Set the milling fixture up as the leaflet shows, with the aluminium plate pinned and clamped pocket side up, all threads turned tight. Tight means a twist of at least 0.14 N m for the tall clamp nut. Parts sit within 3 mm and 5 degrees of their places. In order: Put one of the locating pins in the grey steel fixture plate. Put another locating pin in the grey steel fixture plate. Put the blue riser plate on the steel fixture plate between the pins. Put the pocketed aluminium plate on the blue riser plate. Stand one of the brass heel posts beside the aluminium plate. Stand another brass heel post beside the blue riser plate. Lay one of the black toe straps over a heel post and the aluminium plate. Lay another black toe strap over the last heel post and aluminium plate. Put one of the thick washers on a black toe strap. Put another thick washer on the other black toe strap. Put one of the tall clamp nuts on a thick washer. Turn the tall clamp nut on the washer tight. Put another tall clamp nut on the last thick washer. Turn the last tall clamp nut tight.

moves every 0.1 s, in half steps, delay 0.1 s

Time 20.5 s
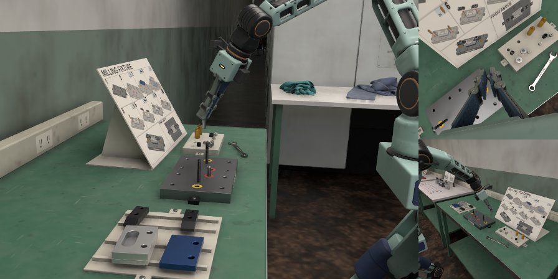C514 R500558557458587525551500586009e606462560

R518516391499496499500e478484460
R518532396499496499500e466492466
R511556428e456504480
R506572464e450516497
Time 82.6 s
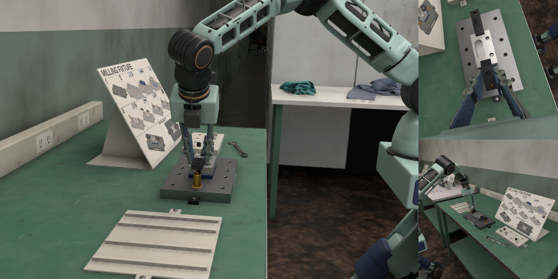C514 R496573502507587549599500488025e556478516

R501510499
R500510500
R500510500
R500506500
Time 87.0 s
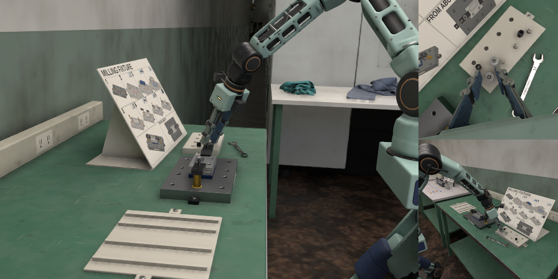C514 R504584588467589531567499574034e597468563

hold
R500500500500500500477
hold
hold
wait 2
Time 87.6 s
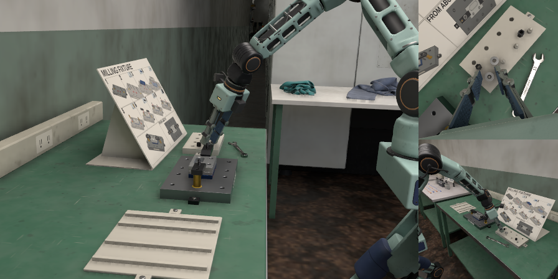C514 R504584588467589531567499574031e597468562

hold
hold
hold
R500498500
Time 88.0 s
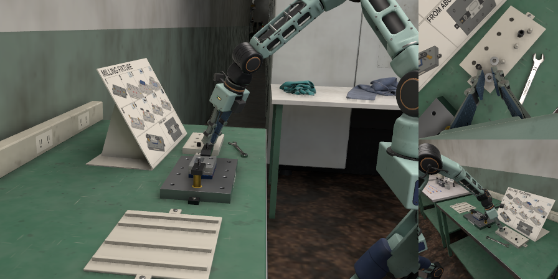C514 R504584588467589531567499574019e597468562

R500480500
R501456499
R501428487
R498410473500498500500e536466474
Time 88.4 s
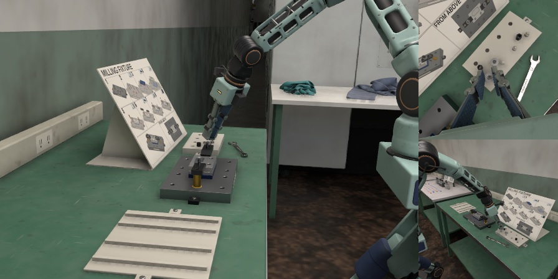C514 R504579588467589531567499574019e599466561

R494422437500490500500e529466467
R492450401500484500500e516470460
R488478381500480500500
R488494373500478500500
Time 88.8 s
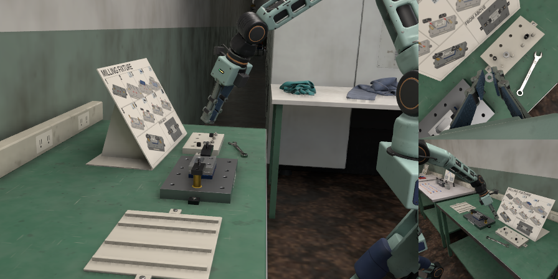C514 R503563572464589529561499579019e605458554

R488502373500478500500
R488502373500476500500
R489502374499476499500e481496479
R491502376499478499500e477500484
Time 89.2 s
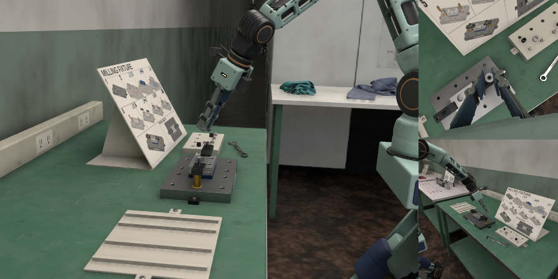C514 R500562544459588523546498589019e602455544

R489502374499478499500
R489504377499480501500
R490508386499486501500
R493514403
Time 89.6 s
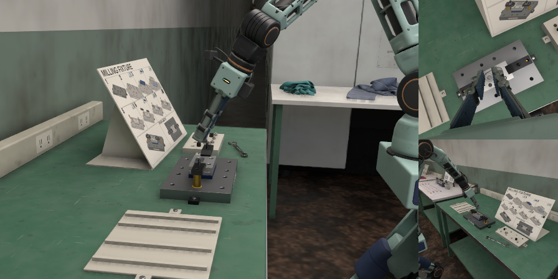C514 R497563516456589516532499595019e596455539

R494522434499498499500
R496524466
R498518487
hold
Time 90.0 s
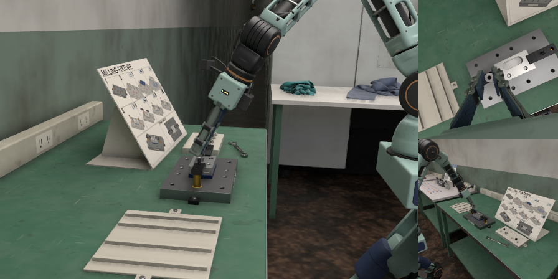C514 R496568504457589515531499595019e587457534

hold
hold
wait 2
R499502501
R496506502
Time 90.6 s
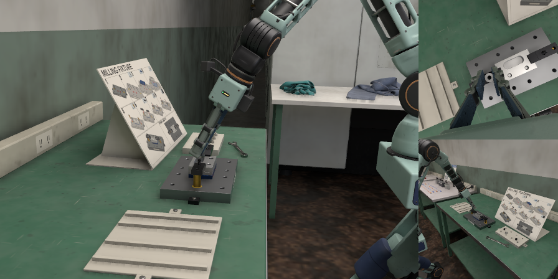C514 R496568504457589515531499595019e587457534

R496508502
R499508501
R500508500
R501508499
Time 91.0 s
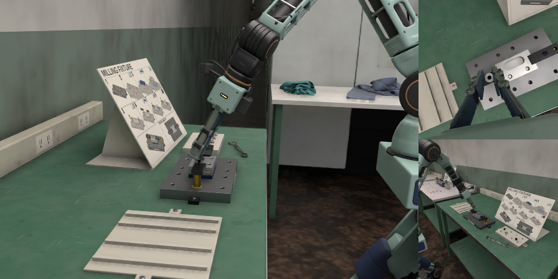C514 R495570504457589515531499595019e586458535

R500510500
R500512500e493508510
R500510500e493506510
R499508501e494504503
